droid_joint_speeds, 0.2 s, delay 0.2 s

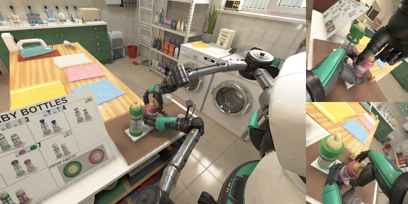R joints 122 62 -111 123 64 -71 74, 504 -196 988, 1 1 -100, 99 -13 0, 69, tips 14 5 124, 24 89 125, 6 89 126, -10 40 63, -22 40 56. L joints 53 -15 -81 79 -33 -103 162, 496 -195 940, 85 -39 -34, -42 -91 1, 71, tips 15 -4 125, 24 -90 126, 6 -90 126, -10 -40 63, -22 -40 56. Torso joints 234. Base. Camera 198 234 1420, 46 -64 -61, -78 -62 6

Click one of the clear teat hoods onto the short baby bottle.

[0.09, 0.35, 0.08, -0.13, 0.15, 0.01, -0.55, 0.28, 0.000, 0.000, 0.000, 0.000, 0.000, 0.000, 0.000, 0.000, 0.000, 0.000, 0.000, 0.005, 0.000, 0.000, 0.000, -0.12, 0.19, -0.14, 0.51, -0.12, -0.32, -0.09, 0.27, 0.000, 0.000, 0.000, 0.000, 0.000, 0.000, 0.000, 0.000, 0.000, -0.001, 0.000, 0.005, 0.000, 0.000, 0.000, -0.009, 0.000, 0.000, 0.00]
